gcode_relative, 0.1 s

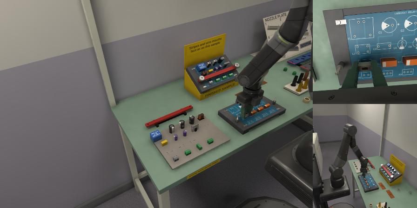R 372 22 39, 0 0 -100, -1 -100 0, 24. Base. Camera -99 684 693, 72 -33 -61, -48 -88 -8

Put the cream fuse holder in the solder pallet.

G91 G1 X-0.1 Y0.1 Z-1.8 A0.0 B0.0 C0.0 S0.0
